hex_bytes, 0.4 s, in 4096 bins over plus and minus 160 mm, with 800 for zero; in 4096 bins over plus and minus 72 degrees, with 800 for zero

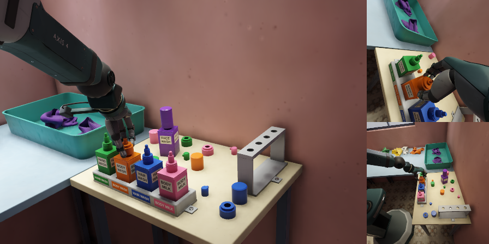R -173 354 782, 10 100 0, 10 -1 100, 39, tips 14 19 124, 24 73 125, 6 73 124. Base. Camera 1269, -3 35 93, 100 7 0

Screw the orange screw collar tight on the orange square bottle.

8137EE8006FC54C4FE9758008008008008008008017FC80D800800800
